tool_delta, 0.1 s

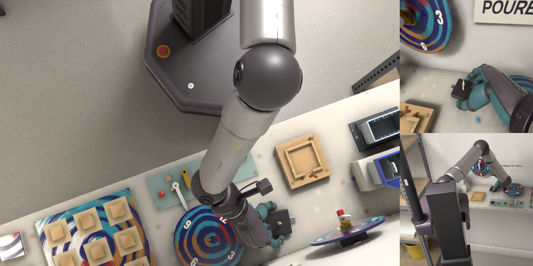R 181 1300 -42, 57 81 13, 22 0 -97, 39, tips 15 9 125, 15 82 126, 6 43 74, -10 40 66, -21 39 59. Base. Camera 1320, 1 99 13, 100 -1 0

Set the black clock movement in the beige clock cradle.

R500500500500500500495t500502500i500496500m500500500r500500500l500500500 B500500500
